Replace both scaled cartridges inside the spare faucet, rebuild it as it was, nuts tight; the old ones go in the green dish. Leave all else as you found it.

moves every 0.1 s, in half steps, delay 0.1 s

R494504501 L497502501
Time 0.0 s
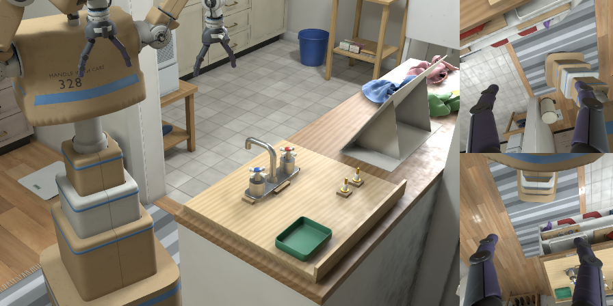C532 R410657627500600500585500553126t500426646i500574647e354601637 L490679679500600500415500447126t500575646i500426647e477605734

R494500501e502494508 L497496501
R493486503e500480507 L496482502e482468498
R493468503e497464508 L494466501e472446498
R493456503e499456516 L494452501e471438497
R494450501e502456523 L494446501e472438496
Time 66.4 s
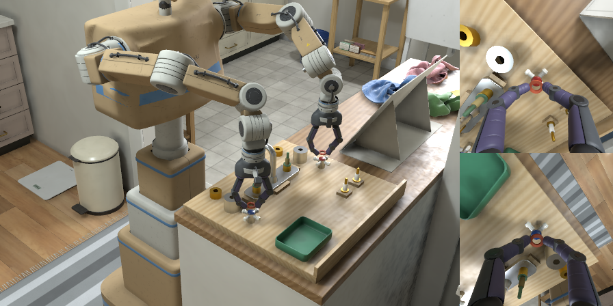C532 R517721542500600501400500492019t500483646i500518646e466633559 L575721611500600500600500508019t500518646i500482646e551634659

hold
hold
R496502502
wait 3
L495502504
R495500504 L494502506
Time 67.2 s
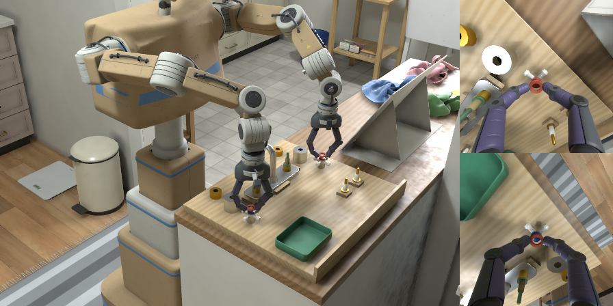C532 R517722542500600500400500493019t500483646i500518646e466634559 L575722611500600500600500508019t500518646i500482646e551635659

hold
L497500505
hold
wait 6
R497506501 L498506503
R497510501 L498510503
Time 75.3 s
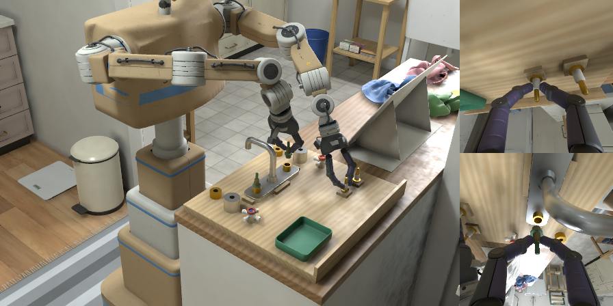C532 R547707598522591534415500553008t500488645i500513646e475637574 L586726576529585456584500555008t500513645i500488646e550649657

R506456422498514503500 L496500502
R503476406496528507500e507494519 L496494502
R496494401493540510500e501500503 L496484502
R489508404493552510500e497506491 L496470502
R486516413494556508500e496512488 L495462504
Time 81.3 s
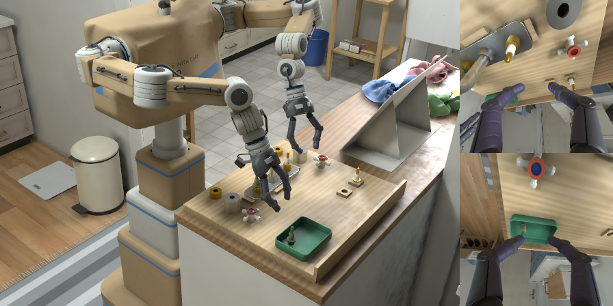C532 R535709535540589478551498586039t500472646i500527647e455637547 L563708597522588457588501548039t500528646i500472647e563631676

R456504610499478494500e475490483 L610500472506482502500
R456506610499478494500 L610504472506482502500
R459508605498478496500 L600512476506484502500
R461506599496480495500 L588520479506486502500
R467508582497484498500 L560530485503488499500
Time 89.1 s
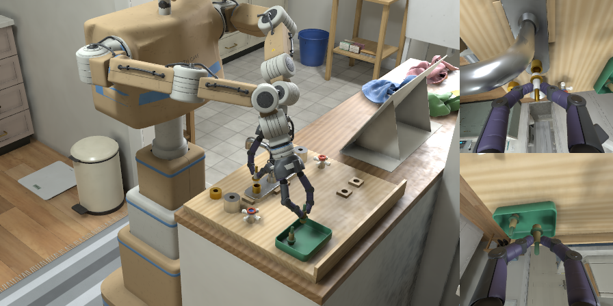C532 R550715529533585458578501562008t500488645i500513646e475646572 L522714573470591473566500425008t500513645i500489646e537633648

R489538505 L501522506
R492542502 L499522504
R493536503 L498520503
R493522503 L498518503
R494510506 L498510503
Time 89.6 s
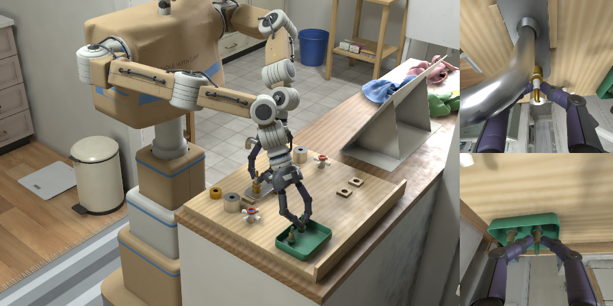C532 R549724529533585458579500562008t500488645i500513646e475652573 L522719573469591473566500425008t500513645i500489646e537636648

hold
L499502504
hold
hold
L498502503
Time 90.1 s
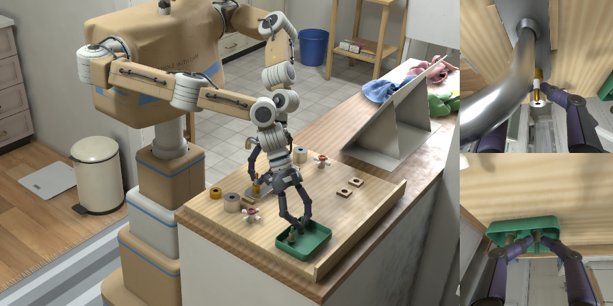C532 R549725529533585458579500562008t500488645i500513646e475653573 L522720573470591473566500425008t500513645i500489646e537637648

hold
hold
R493504503t500506498i500490496 Lt500494498i500509497
R493506503t500500501i500499500 L498504503t500499500i500500501
R492506504t500498500i500502500 Lt500502500i500498500
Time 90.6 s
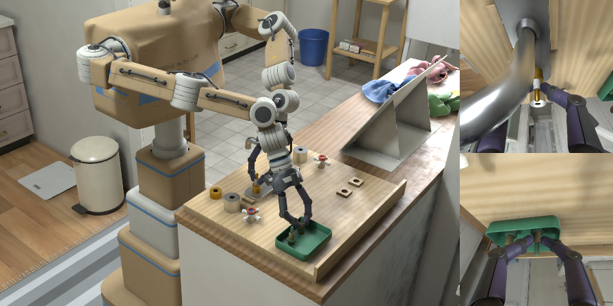C532 R549725529533585458579500562009t500488646i500513646e475653574 L522720573470591473566500425009t500514646i500488646e537637648

R492504504t500496499i500504500 L498502503t500504500i500496500
R493492503t500490499i500510500 L498492503t500511500i500488499
R493476503t500480500i500520500 L498478503t500520500i500479500
R492460504t500484500i500516500 L498464503t500515500i500483500
R489452505501496503500t500491500i500510500 L501452503t500507500i500490500
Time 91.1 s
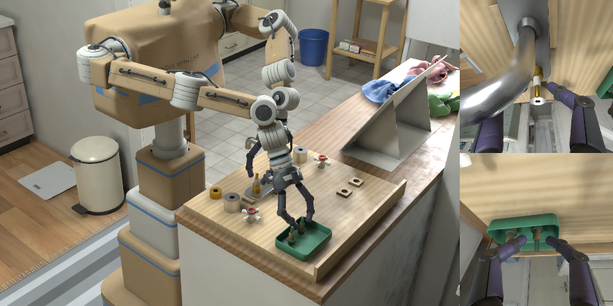C532 R549722529533585458579500562039t500472646i500527647e475652573 L522717573470591473566500425040t500530646i500473647e537636648

R481454507497478515500 L505440503t500501500
R473462511492458526500e495468489 L515432503
R466480516492444533500e494476487 L535440502500498500500
R461494515493436536500e492482487 L555454503
R460500517492432538500 L569472512506492499500
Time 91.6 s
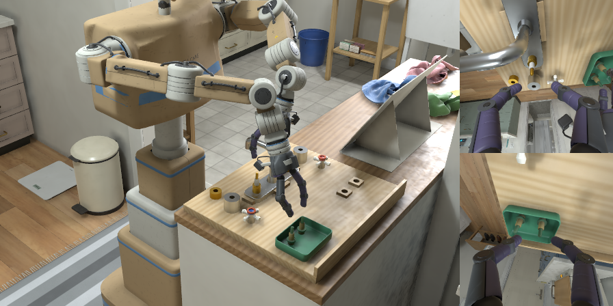C532 R545713531529589464554516583050t500467646i500533647e473643568 L528701573470591473567500426050t500533646i500467647e537627650

R460500517493430536500 L574488523510486499500
R460500517496428536500 L573502534514478497500
R463500516498430532500 L567514544517472497500
R462502518499428531500 L562524555519466496500
R463502516498428528500 L553528557521466494500
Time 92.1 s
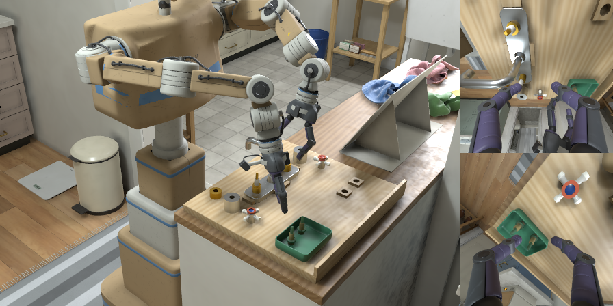C532 R536713535520595475487528595050t500467646i500533647e470639564 L547700580476594478579506439050t500533646i500467647e539626651

R461502515499426526500 L549532559520464492500
R461500515502426526500 L547534560520462492500
R461500515503428524500 L546534562517462492500
R463500516504426522500 L548536561517462492500
R463502516506424521500 L548534561517462489500
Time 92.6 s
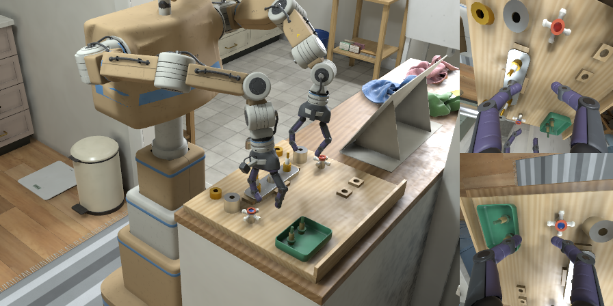C532 R527713538511598487426517564050t500467646i500533647e467634561 L561709595487598488595509471050t500533646i500467647e545627656

R463502516508424517500 L547534560517462489500
R461506515509424516500 L543532558515464488500
R464512514510428514500 L538530552512468489500e512524503
R472520513508446510500 L528522538508476491500
R482526509506466506500 L516516527506486494500
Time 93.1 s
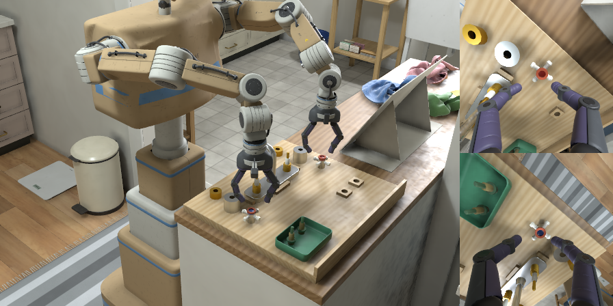C532 R518715542502600498400502504050t500467646i500533647e465630560 L573717609498600498600502503050t500533646i500467647e550631659

R487522506503484502500 L506508516502492497500
R493510503502494501500
R496502502
hold
hold
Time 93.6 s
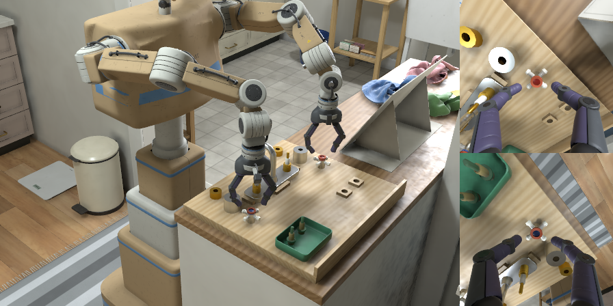C532 R517718543500600500400500493050t500467646i500533647e466631560 L575718611500600499600500508050t500533646i500467647e552632660

hold
hold
R493502503 L495502504
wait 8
R496512502t500504500i500495500 L498512503501500498500t500495500i500505500
R497522501 L499522502
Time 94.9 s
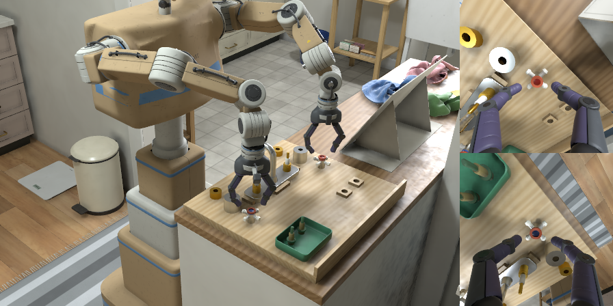C532 R517718543500600500400500493050t500467646i500533647e465631559 L575718611500600499600500508050t500533646i500467647e552632660

R497528501t500505500i500495500 L499528502t500495500i500505500
R496526502t500504500i500495500e508524503 L499524502500500500500t500495500i500505500
R496518502t500504500i500495500e507524500 L496518502t500495500i500505500
R495512504t500504500i500495500 L496512502t500495500i500505500
Rt500504500i500495500 Lt500495500i500505500
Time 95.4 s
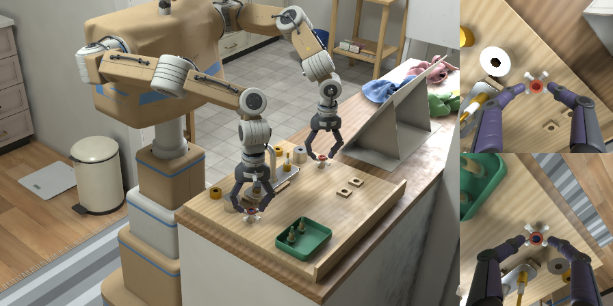C532 R517723543500600500400500493036t500473646i500526647e466636559 L575723611500600500600500508035t500526646i500474647e551636659

Rt500504500i500495500 L497502505t500495500i500505500
Rt500504500i500495500 Lt500495500i500505500
Rt500504500i500495500 Lt500495500i500505500
R494502501t500504500i500495500 Lt500495500i500505500
Rt500504500i500498500 Lt500498499i500505498
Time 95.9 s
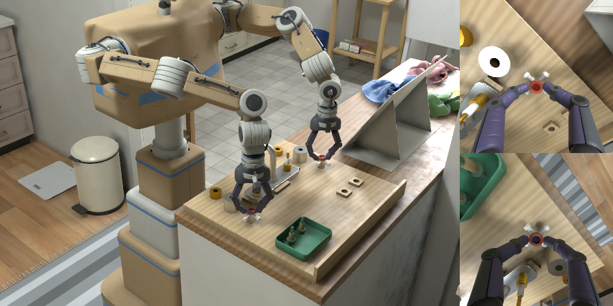C532 R517724543500600500400500493023t500480646i500519647e466637559 L575724611500600500600500508022t500519646i500480647e551636659

Rt500502499i500495498 Lt500495497i500510496
Rt500505498i500490496 Lt500492496i500514494
Rt500508497i500486495 Li500512496
R495500504 Lt500491497
R495494504t500509497 L497494505
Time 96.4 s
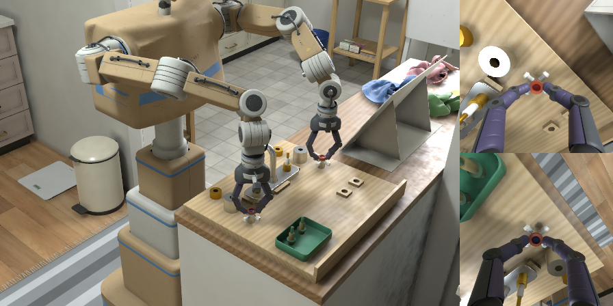C532 R517724542500600500400500493020t500481646i500517646e466637559 L575724611500600500600500508019t500518646i500482646e551636659

R497482505 L495482504
R498458511 L490458501
R499438523500498500500 L476440496
R503440557500496500500 L446440488500498500500
R509458590500496500500 L416458478500496500500
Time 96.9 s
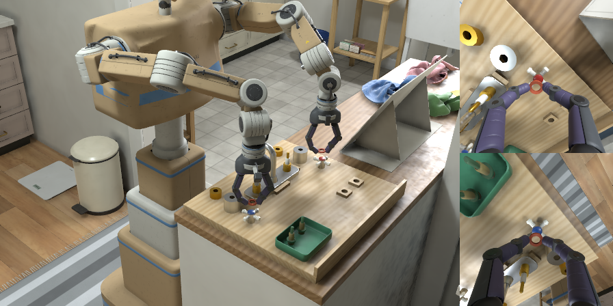C532 R518716544500600500400500492019t500481646i500517646e465631559 L573716610500600500600500508019t500518646i500482646e550631659

R514480608500494500500 L397478470502494501500
R514496608500494500500 L396494469502494501500
R512502590 L414502474
R507502562502496501500 L440504482499496502500e472490481
R502502533 L470502494
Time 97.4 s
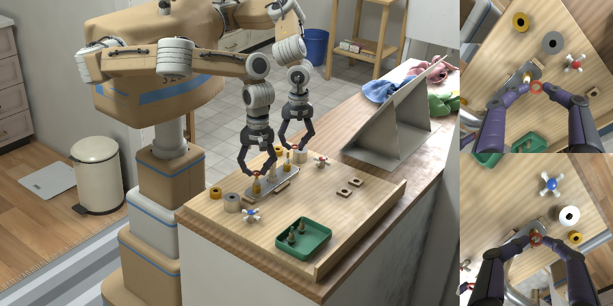C532 R521710569501600499401500488019t500481646i500517646e468626566 L550710602501600501599499512019t500518646i500482646e544627655

L488502499
L496502502
hold
hold
hold
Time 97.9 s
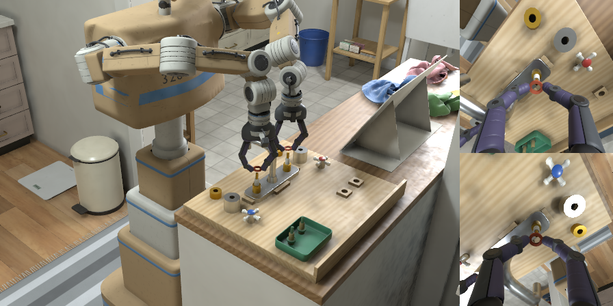C532 R522710573500600500401500487019t500481646i500517646e469626568 L547710601500600500599500513019t500518646i500482646e542625654

hold
hold
hold
L501502503
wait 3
R494506501 L499510502505500503500
R494514501 L500516500508500506500
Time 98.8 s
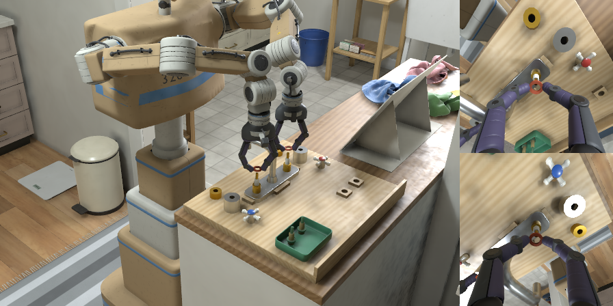C532 R522710573500600500401500487019t500481646i500517646e469626568 L547710601500600500599500513019t500518646i500482646e542625654

R494522501 L500520500
R494526501 L498524503502500501500
R496526502 L497526505
R498522503 L498522503
R498514503 L498514503
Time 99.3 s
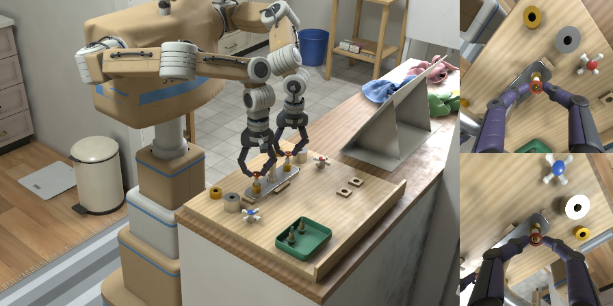C532 R522715573500600500401500487019t500481646i500517646e470629567 L547715601497600504599503513019t500518646i500482646e539630650

R496508502 L498508503
hold
hold
hold
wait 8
R497506501 L497506505
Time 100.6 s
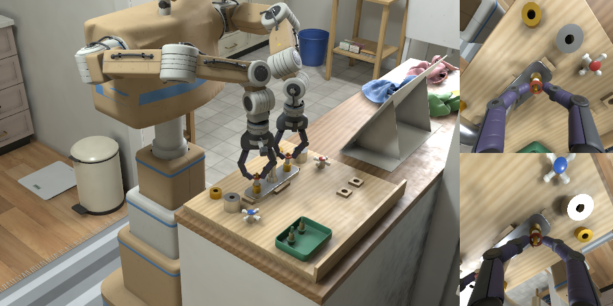C532 R521717573500600500401500487019t500481646i500517646e470630566 L547717600497600504599502514019t500518646i500482646e539631650

R499510502 L495510504
R499512502 L497512505
R497512501 L498512503
R497516501 L498516503
R496518502 L498518503
